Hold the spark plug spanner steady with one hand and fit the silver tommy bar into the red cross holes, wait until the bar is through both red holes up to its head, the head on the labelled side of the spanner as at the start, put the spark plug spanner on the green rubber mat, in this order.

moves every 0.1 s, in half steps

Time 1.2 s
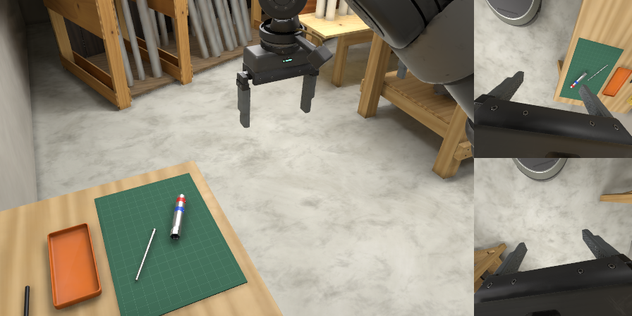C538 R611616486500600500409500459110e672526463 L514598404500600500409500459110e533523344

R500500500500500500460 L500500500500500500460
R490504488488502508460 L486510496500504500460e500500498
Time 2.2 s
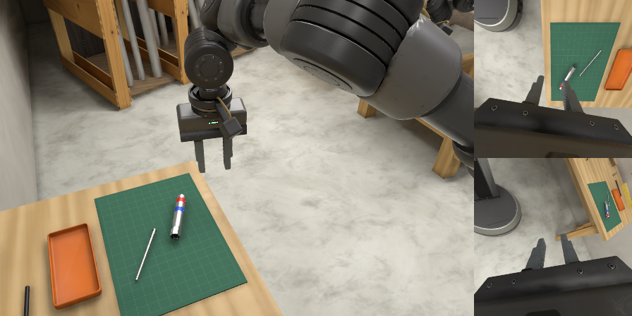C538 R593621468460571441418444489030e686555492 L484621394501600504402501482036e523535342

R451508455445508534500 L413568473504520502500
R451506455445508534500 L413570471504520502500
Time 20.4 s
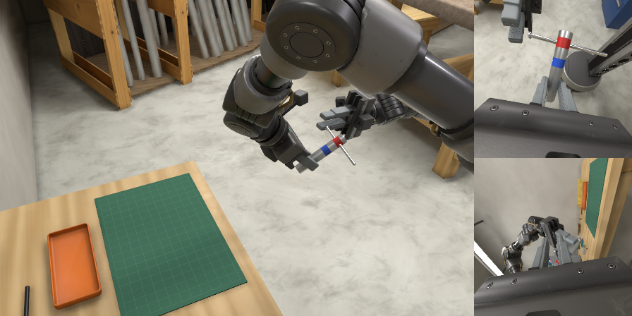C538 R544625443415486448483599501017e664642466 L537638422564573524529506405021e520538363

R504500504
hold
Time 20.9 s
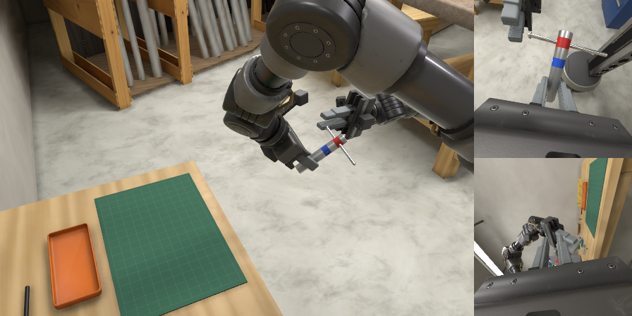C538 R544625443415486448483599501016e665642466 L537638422564573524529506405021e520538363

hold
hold
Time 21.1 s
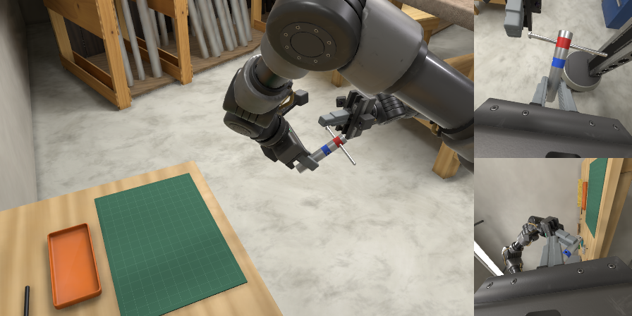C538 R544625443415486448483599501000e665642466 L537638422564573524529506405021e520538363

hold
R504500492
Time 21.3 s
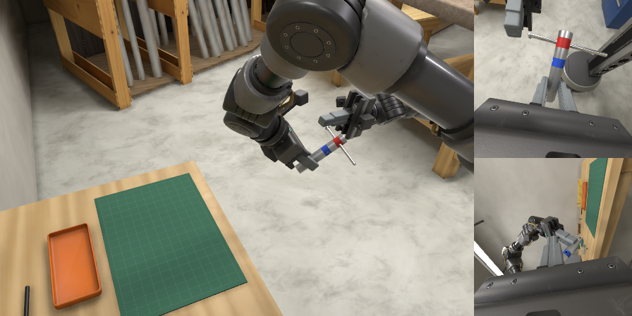C538 R544625443415486448483599501000e665642466 L537638422564573524529506405021e520538363

R507500478
R511502464
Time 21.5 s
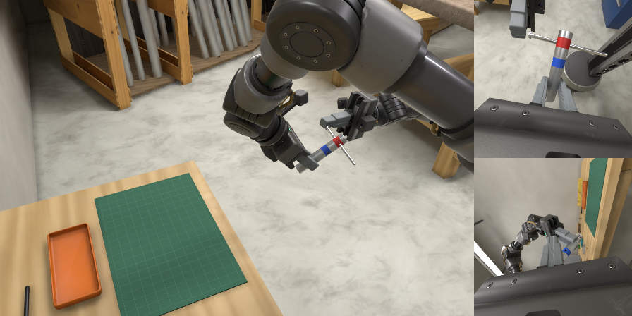C538 R545625441415486449483599501000e665643466 L537638422564573524529506405021e520538363

R513502458
R513502458
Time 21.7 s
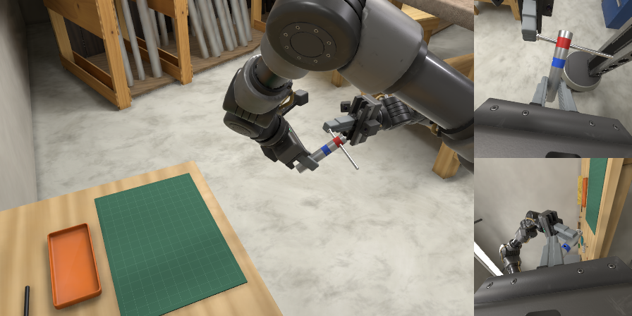C538 R546625437415486449483599501000e666646464 L537638422564573524529506405021e520538363

R513502462
R511500468
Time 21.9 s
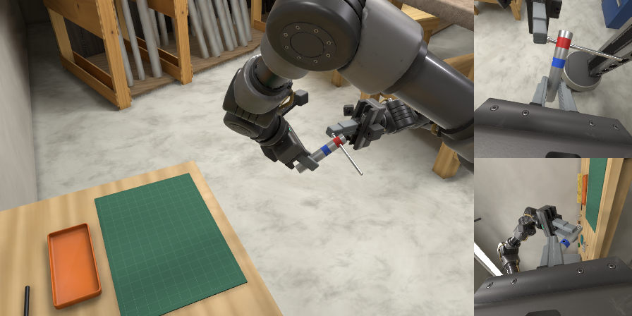C538 R547626433415486449483599501000e667648462 L537638422564573524529506405021e520538363

R507500478
hold
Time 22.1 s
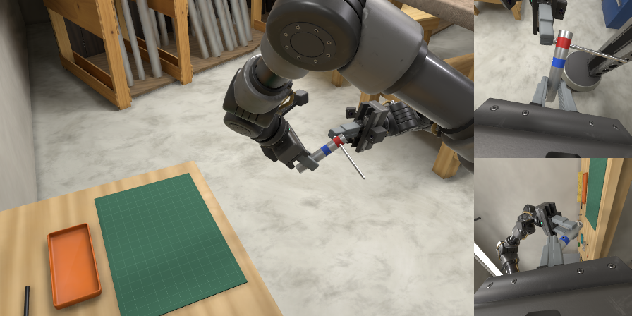C538 R548626431415486449483599501000e668649461 L537638422564573524529506405021e520538363

R502500496
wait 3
R502500496
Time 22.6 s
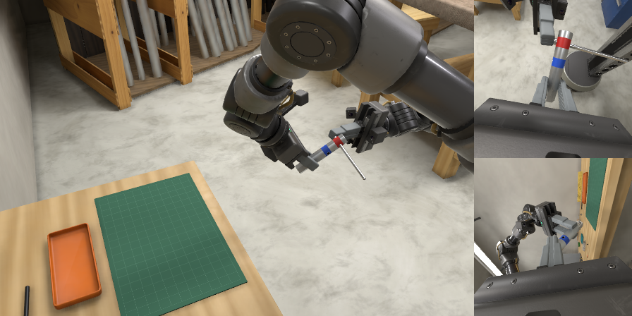C538 R548626431415486449483599501000e668650461 L537638422565573524529506404021e520538363

hold
hold
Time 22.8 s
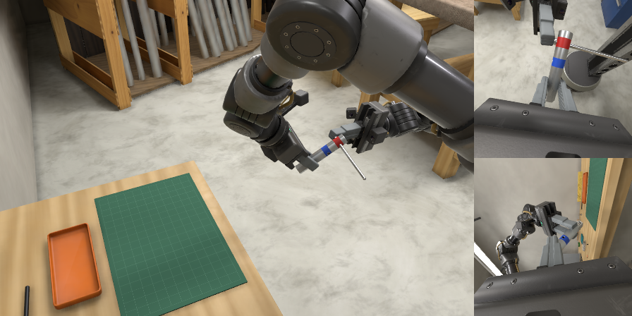C538 R548626431415486449483599501000e668650461 L537638422565573524529506404021e521538363

hold
hold
R503498524 L472506495498486504500
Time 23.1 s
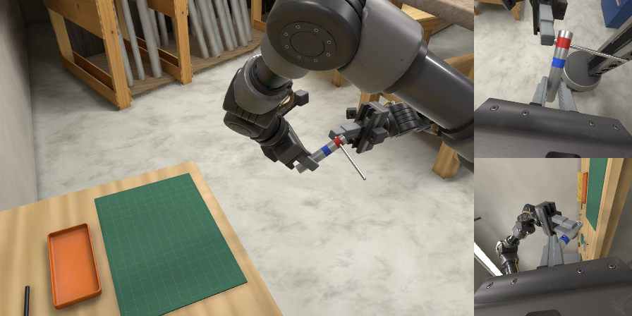C538 R548626431415486449483599501000e668650461 L537638422565573524529506404021e520538363

R510500552500498500540 L440514486494472510500
R532504577500500500540 L409522477490460514500
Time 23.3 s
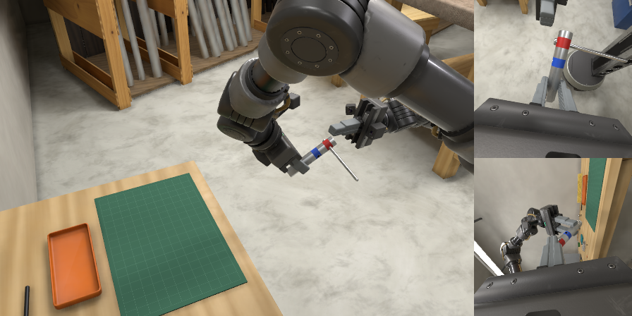C538 R549626437416486448483599501000e669648464 L530640420558576530540505408021e520538360

R554508578500500500540 L395526471489454518500
R558508568500500500540 L389528469489452520500
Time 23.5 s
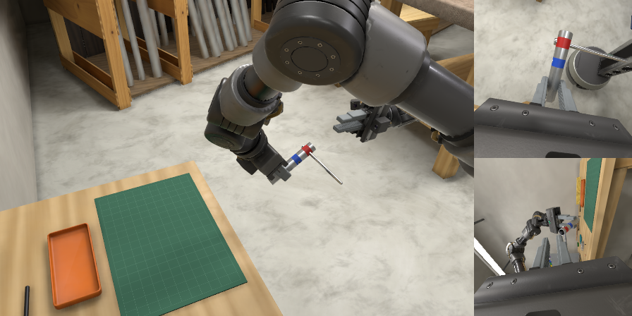C538 R553627443415486449483599501015e674648468 L521642418551579534550505414021e520539356

R548504553500500500540 L385528467489450522500
R525504525500498500531 L383528467489452522500
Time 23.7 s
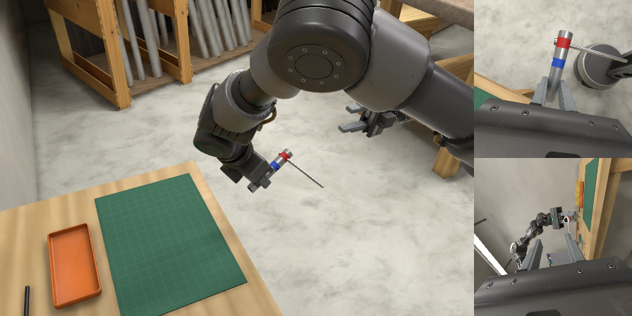C538 R559627450415486449484599501051e678648471 L507645414536585539567506426021e519539353

R508502510 L383528465487452520500
L383528463484450516500
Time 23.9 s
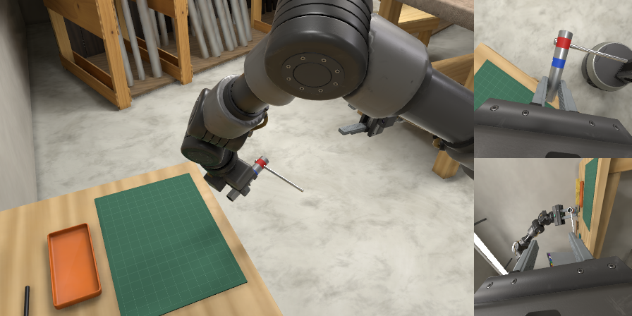C538 R560628450416486448483599501060e679648472 L499647411526588540575507434021e518541351

L385526461482450515500e490516510
L387526461478450511500
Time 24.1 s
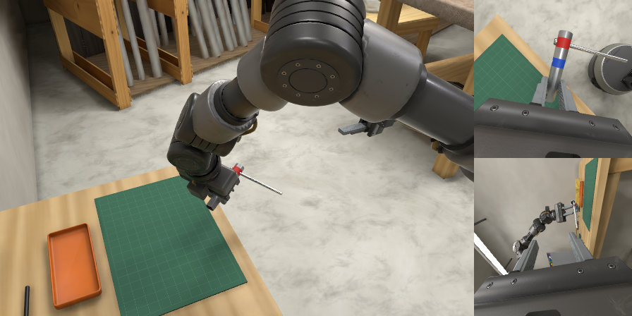C538 R560628450416486448483599501060e679648472 L484651406513592537587507451021e517542351

L387526461476450509500
L387526461476450509500
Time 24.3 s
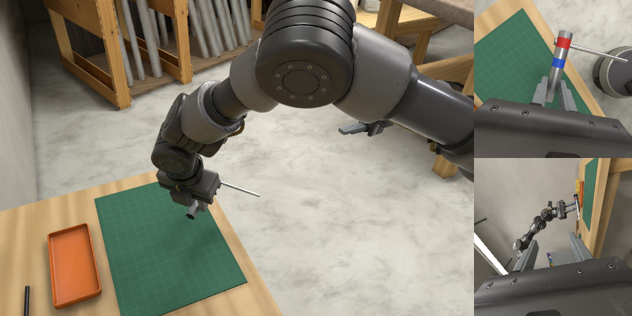C538 R560628450416486448483599501060e679648472 L476653404507594533592506462021e516545355

L389528459478450509500
L391528459478452507500
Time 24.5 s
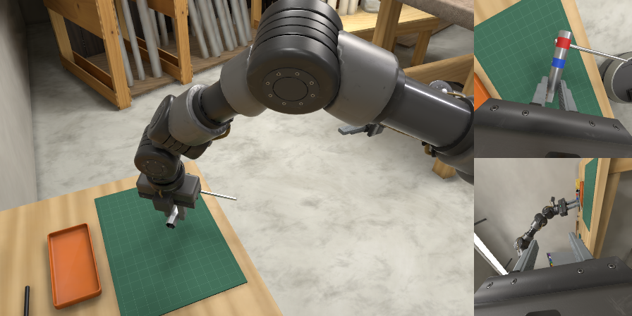C538 R560628450416486448484599501060e679648472 L465656400499597526597506478021e514549358

L399532461480454507500
L427544474484468504500
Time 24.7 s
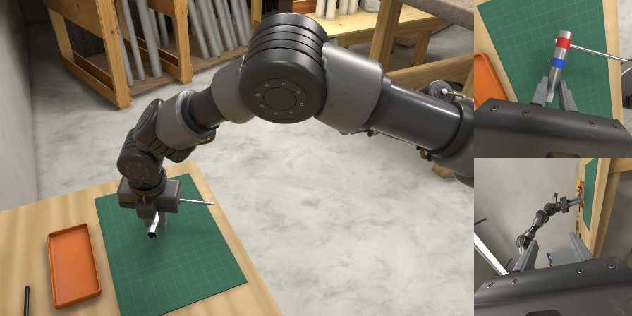C538 R560628450416486448483599501060e679648472 L452660395493598517600507497021e512555362

L462552485492482504500
L486544494496494502500
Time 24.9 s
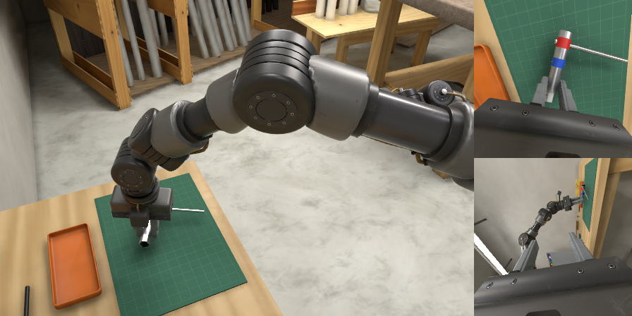C538 R559628450416486448484599501060e679648472 L449665394492599514600508501021e510560365

R502498498 L498528498
hold
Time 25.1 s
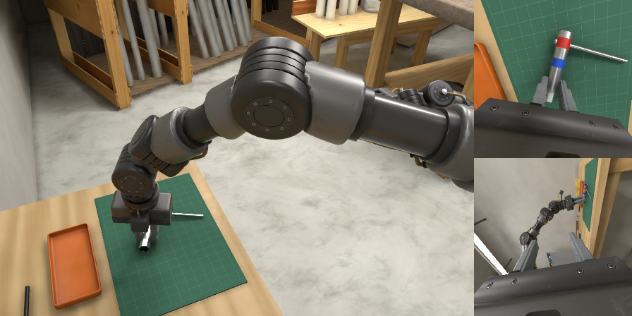C538 R560628450416486448483599501060e679648472 L449668393492599513600508501021e509563366

hold
L502500502
hold
